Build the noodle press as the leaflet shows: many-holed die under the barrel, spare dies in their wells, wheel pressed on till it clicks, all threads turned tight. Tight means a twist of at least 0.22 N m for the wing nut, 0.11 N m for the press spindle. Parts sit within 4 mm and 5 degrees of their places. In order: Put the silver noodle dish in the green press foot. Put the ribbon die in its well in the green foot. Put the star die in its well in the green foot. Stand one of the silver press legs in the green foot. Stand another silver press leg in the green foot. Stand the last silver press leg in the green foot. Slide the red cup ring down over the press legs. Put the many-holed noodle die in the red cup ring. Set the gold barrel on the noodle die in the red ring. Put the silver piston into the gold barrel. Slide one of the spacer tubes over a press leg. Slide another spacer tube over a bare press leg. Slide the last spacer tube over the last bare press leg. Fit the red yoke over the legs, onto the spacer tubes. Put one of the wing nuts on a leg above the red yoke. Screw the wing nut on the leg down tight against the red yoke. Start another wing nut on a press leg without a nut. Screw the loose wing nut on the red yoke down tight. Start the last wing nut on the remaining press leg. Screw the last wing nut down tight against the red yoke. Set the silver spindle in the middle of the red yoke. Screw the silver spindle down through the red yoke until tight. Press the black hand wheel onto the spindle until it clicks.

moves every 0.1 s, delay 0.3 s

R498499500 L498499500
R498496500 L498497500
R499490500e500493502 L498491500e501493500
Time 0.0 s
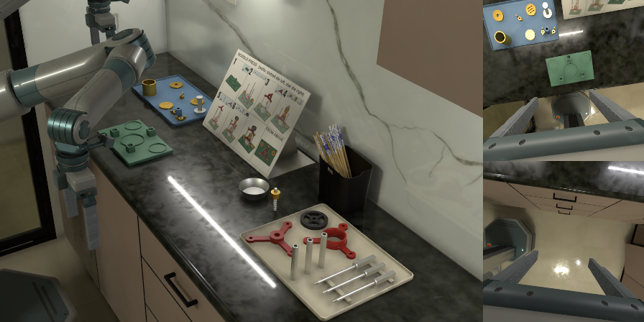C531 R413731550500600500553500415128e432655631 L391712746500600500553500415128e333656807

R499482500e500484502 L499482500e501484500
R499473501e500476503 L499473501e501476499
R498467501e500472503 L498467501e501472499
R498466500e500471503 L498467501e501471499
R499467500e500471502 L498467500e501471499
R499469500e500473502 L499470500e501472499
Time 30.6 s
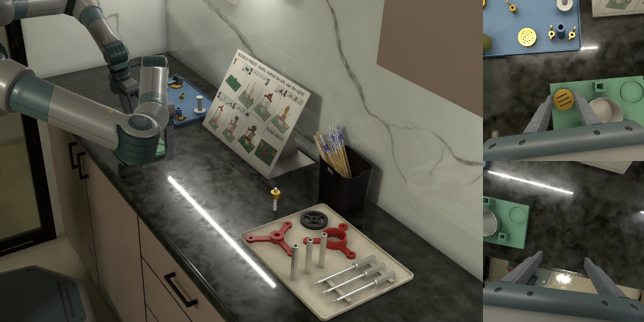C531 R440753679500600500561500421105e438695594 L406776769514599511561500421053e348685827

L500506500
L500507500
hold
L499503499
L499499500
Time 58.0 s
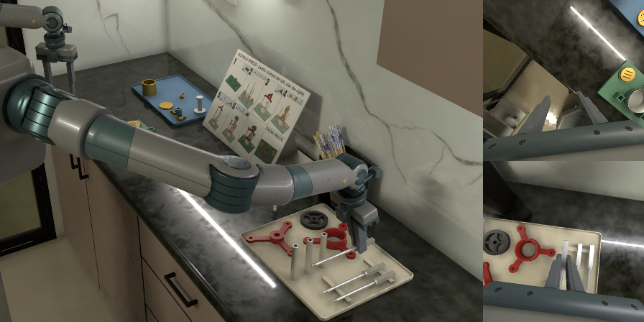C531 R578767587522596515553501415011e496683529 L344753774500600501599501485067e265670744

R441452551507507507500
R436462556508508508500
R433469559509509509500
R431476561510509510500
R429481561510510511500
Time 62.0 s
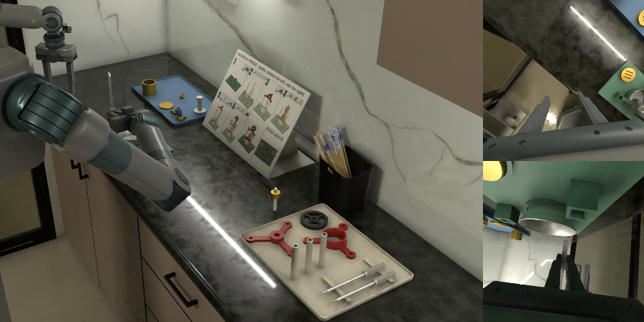C531 R391761753446526580417500444011e453746617 L344753774500600500599500485067e265670744

hold
hold
hold
R500499498
R501499497
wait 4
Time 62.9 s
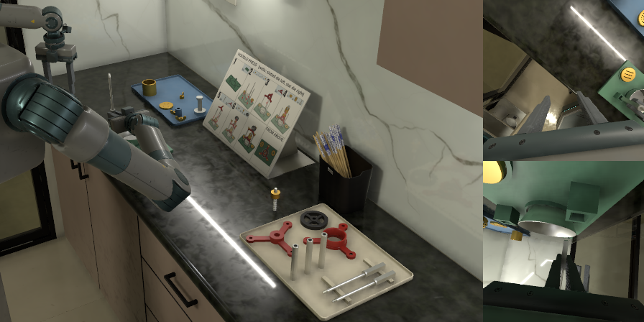C531 R391762753446527580417500444011e453746617 L344753775500600500599500485067e265670744

R500500498
R499502498500499501500
R499504498
R499505498
R499506498
R499506498
R500506498
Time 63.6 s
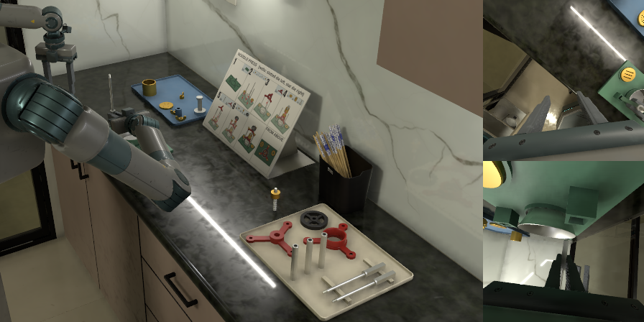C531 R391763752446526580417500444011e453746617 L344753774500600500599500485067e265670744

R500506498
R500506499
R500506499
R500506499
R500506498
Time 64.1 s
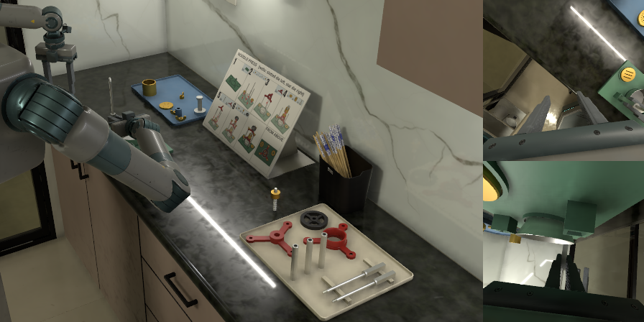C531 R391766752445526579418499443011e452747617 L344753774500600500599500485067e265670744

R500506498
R500506498
R500505499
hold
R500498499
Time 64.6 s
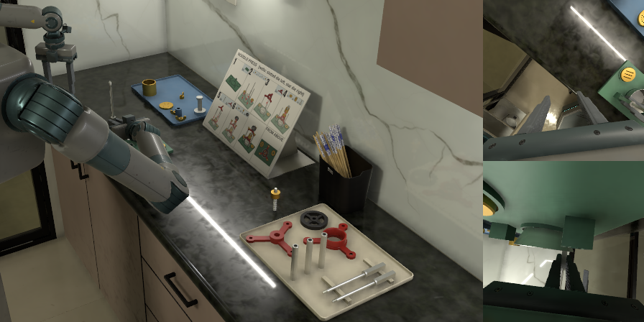C531 R391769752445526579418499443011e451748617 L344753774500600500599500485067e265670744

hold
hold
hold
hold
hold
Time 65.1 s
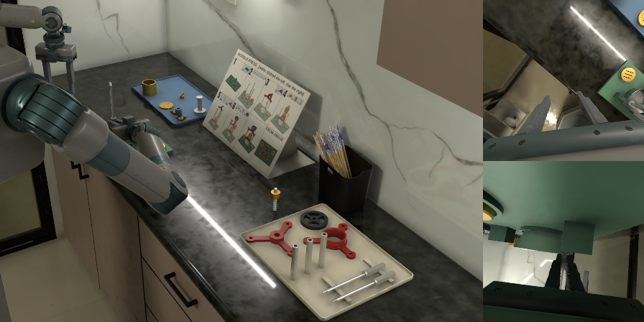C531 R391770752445526580418500443011e451748617 L344753774500600500599500485067e265670744

R500499498500500500514
hold
hold
hold
R501497497
R503495493
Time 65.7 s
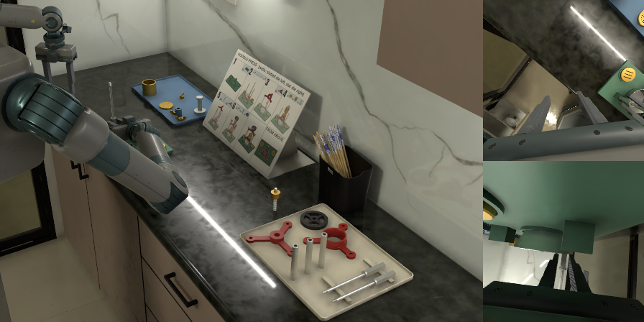C531 R391770752445526579418499443025e451748617 L344753774500600500599500485067e265670744

R509490487500500499500
R518484476500500496500
R530478465500499492500
R544478454500499487500
R555481447499498483500e551478456
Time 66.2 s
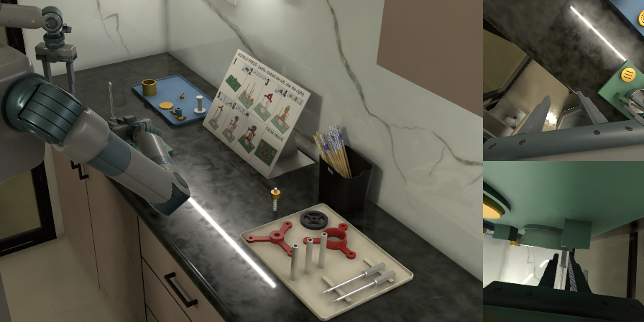C531 R392768750445527579418500443025e452748615 L344753775500600500599500485067e265670744

R562485442499497480500e555470452
R566489440499496479500e556463450
R567493438498495478500e552459448
R568495438498494478500e548456447
R568496438497494477500e544454447
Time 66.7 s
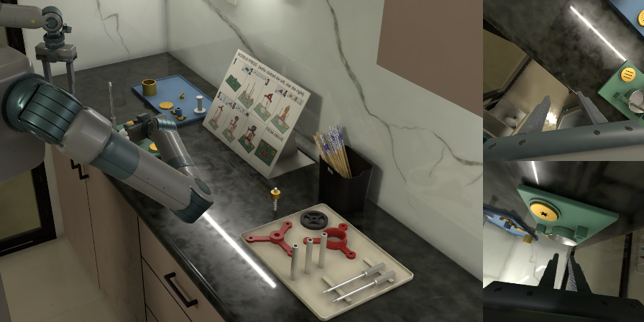C531 R412761732451538578420516442025e469743600 L344753774500600500599500485067e265670744

R569497437497493477500e539452447
R569497437496493478500e534452446
R569498437496492478500e528452446
R569499437496492479500e522453447
R569499437495491479503
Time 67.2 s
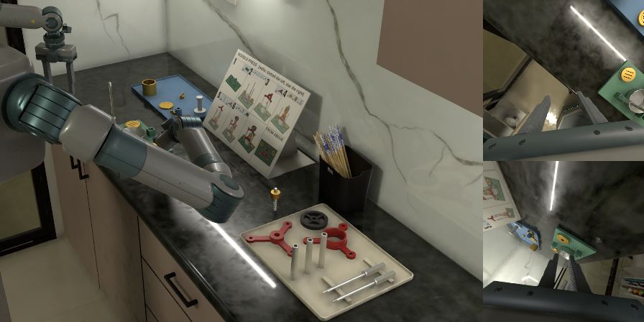C531 R439759707460554574433538436025e488726578 L344753774500600500599500485067e265670744

R569500437495491479500
R569499437494490480500
R569500438494490480500
R569500438494490481500
R568500437494490481500
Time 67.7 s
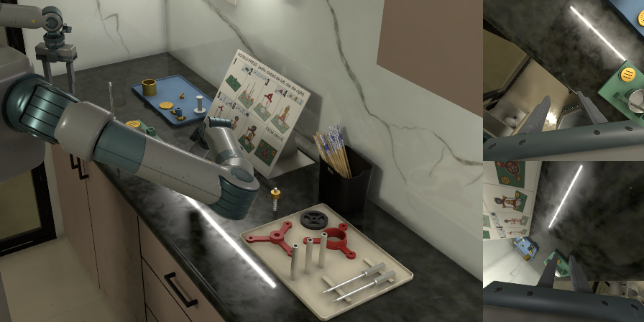C531 R467759682471569566454551427028e497707555 L344753774500600500599500485067e265670744

R568500437493490482500
R568500437493489482500
R568501437492489482500
R569501437492489482500e496476477
R569501437491488482500
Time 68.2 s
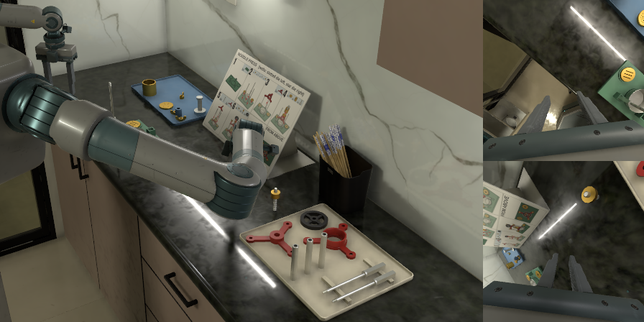C531 R496760658482580557479553418028e497693537 L344753774500600500599500485067e265670744

R569501437491488483500
R568502437490487483500
R569502437490487484500
R569502437489487484500
R569503437488487484500
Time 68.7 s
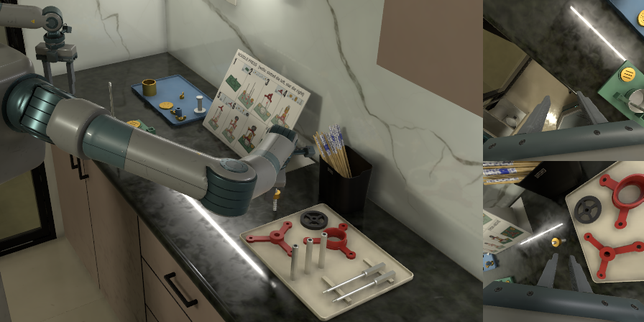C531 R524760633494589545506546411028e495684526 L344753774500600500599500485067e265670744

R568503437488487484500
R568503437487487485500
R568504436487487486500
R568505437488487487500e506502512
R566507439488488488500e507504516
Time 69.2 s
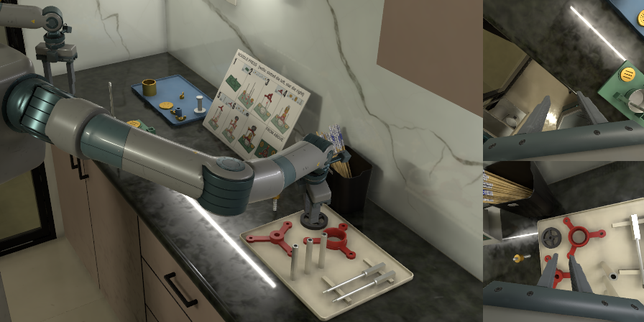C531 R552762608507595532531528409028e494680522 L344753774500600500599500485067e265670744

R561509445489490489500e508508520
R551511454490491491500
R537513466492493493500
R523514478494495495500
R511512489
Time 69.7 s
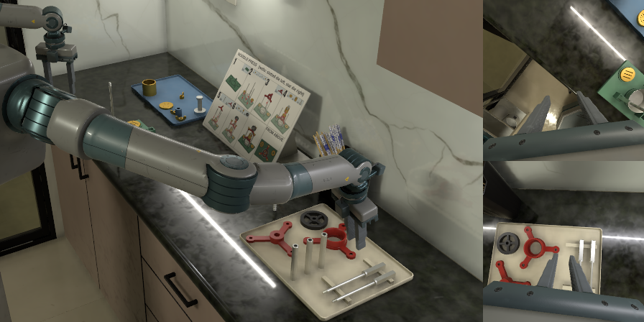C531 R579765584517597519549508413028e495682526 L344753774500600501599500485067e265670744

R504508495
R501504498
R499502500
R499501500500500499500
hold
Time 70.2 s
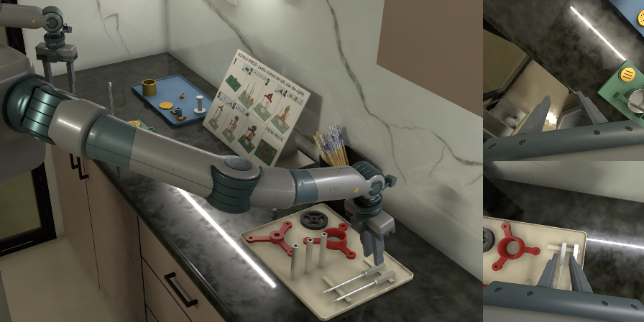C531 R587770576521597514554500416028e497685531 L344753774500600501599500485067e265670744

hold
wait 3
R497498501
hold
hold
hold
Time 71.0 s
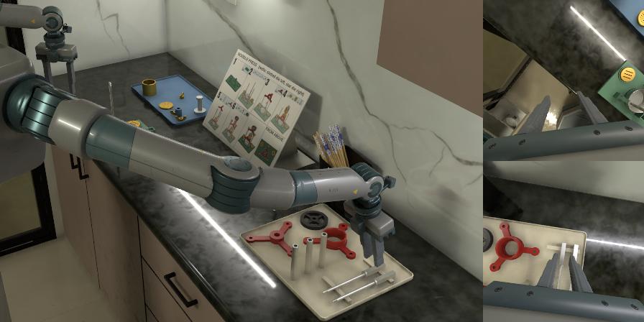C531 R587770576522597514554500416028e497686531 L344753774500600500599500485067e265670744

R498505501500500500497
R497513501500501500495
R497523501
R498529501
R498526500
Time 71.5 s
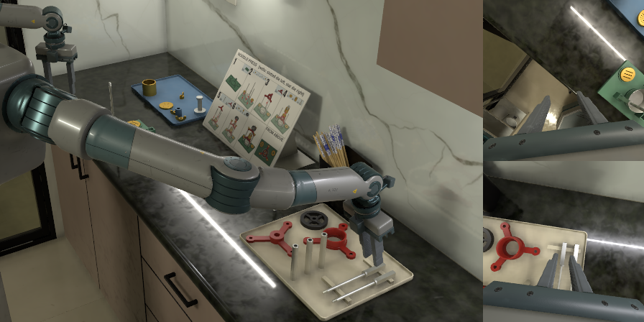C531 R587771576522597514554500416027e497685531 L344753774500600501599500485067e265670744

R498519500
R499510499
R499505500
hold
hold
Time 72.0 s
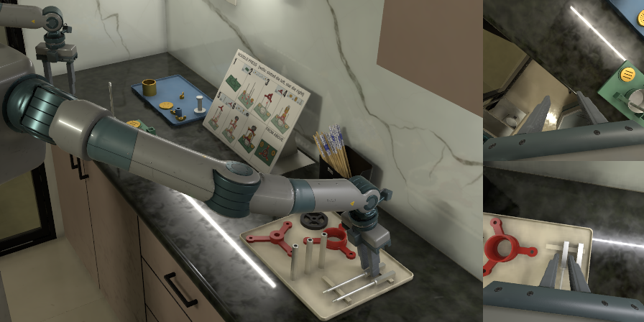C531 R586781577522597514554500416023e497690534 L344753774500600500599500485067e265670744

hold
R498499499500500500477
hold
hold
R499498500
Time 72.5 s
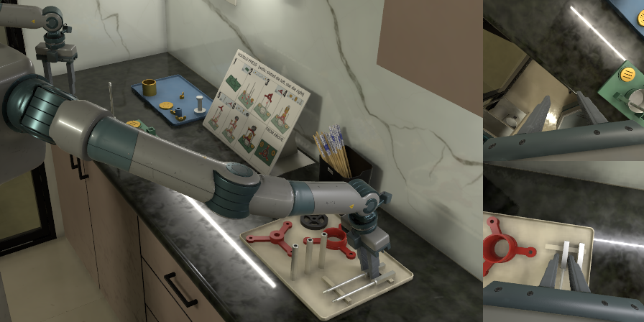C531 R586782577522597514554500416023e497691534 L344753774500600500599500485067e265670744

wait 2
R499492500
R498484500501500500500
R495469504502502502500
R489455510505504503500
R480441520507507506500
R470434531509509508500
